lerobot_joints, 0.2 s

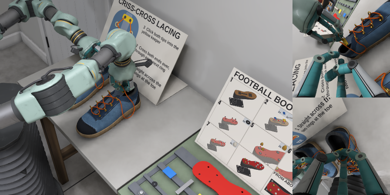R joints 111 2 -108 59 -82 90 -39, 583 65 135, 2 24 -97, -44 -87 -22, 0, tips 0 -6 146, 9 2 147, -1 9 144. L joints 84 63 -80 125 -124 41 -106, 538 150 152, 62 -65 -44, -77 -42 -48, 21, tips 0 -28 100, 12 -6 146, -12 -7 147. Torso joints 199. Base. Camera 533 -887 1000, 10 71 -70, 99 -14 0
{"right_j1.pos": 111.2, "right_j2.pos": 1.7, "right_j3.pos": -108.2, "right_j4.pos": 58.6, "right_j5.pos": -81.7, "right_j6.pos": 89.6, "right_j7.pos": -38.5, "right_grip.pos": 0, "right_thumb_x.pos": 0.0, "right_thumb_y.pos": -5.7, "right_thumb_z.pos": 145.8, "right_index_x.pos": 9.3, "right_index_y.pos": 1.8, "right_index_z.pos": 146.5, "right_middle_x.pos": -0.6, "right_middle_y.pos": 9.3, "right_middle_z.pos": 144.1, "left_j1.pos": 84.2, "left_j2.pos": 63.4, "left_j3.pos": -79.5, "left_j4.pos": 125.2, "left_j5.pos": -124.2, "left_j6.pos": 40.7, "left_j7.pos": -105.6, "left_grip.pos": 15, "left_thumb_x.pos": 0.0, "left_thumb_y.pos": -28.2, "left_thumb_z.pos": 100.5, "left_index_x.pos": 12.1, "left_index_y.pos": -6.4, "left_index_z.pos": 146.2, "left_middle_x.pos": -12.1, "left_middle_y.pos": -7.0, "left_middle_z.pos": 146.6, "t1.pos": 198.7, "forward.pos": 0.0, "left.pos": 0.0, "turn_left.pos": 0.0}

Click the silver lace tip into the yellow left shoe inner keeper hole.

{"right_j1.pos": 110.9, "right_j2.pos": 1.7, "right_j3.pos": -108.3, "right_j4.pos": 58.9, "right_j5.pos": -81.8, "right_j6.pos": 89.4, "right_j7.pos": -38.2, "right_grip.pos": 0, "right_thumb_x.pos": 0.0, "right_thumb_y.pos": -7.3, "right_thumb_z.pos": 148.3, "right_index_x.pos": 3.8, "right_index_y.pos": 2.6, "right_index_z.pos": 144.5, "right_middle_x.pos": -2.5, "right_middle_y.pos": 2.1, "right_middle_z.pos": 143.8, "left_j1.pos": 84.2, "left_j2.pos": 63.4, "left_j3.pos": -79.6, "left_j4.pos": 125.1, "left_j5.pos": -124.0, "left_j6.pos": 40.7, "left_j7.pos": -105.7, "left_grip.pos": 15, "left_thumb_x.pos": 0.0, "left_thumb_y.pos": -28.2, "left_thumb_z.pos": 101.9, "left_index_x.pos": 12.8, "left_index_y.pos": -6.9, "left_index_z.pos": 145.9, "left_middle_x.pos": -12.3, "left_middle_y.pos": -7.3, "left_middle_z.pos": 146.5, "t1.pos": 198.6, "forward.pos": -0.1, "left.pos": 0.1, "turn_left.pos": 0.0}
